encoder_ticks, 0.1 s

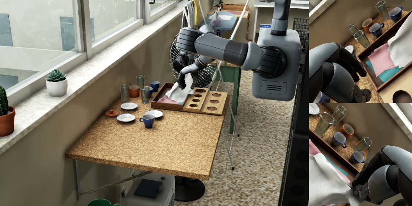R joints 1 58 1 132 41 -84 30, 505 -349 172, -1 -12 -99, 100 2 -1, 0, tips 14 39 124, 24 50 125, 6 50 126, -13 48 121. L joints 100 29 -88 105 -121 75 -79, 446 -123 144, 4 -4 -100, -100 9 -4, 24, tips 17 -26 123, 25 -67 124, 6 -67 124, -14 -66 121. Torso joints 736. Base. Camera 91 1618 794, 27 -88 -39, -96 -29 0
2063,2711,2055,3545,2515,1088,2392,0,14,39,124,24,50,125,6,50,126,-13,48,121,3186,2375,1048,3242,667,2907,1144,24,17,-26,123,25,-67,124,6,-67,124,-14,-66,121,736,0,0,2048

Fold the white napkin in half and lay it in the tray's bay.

2069,2716,2047,3546,2510,1082,2395,0,21,73,106,22,30,115,6,37,118,-13,48,121,3186,2376,1049,3244,667,2907,1144,24,17,-26,123,25,-67,124,6,-67,124,-15,-66,121,736,0,0,2048
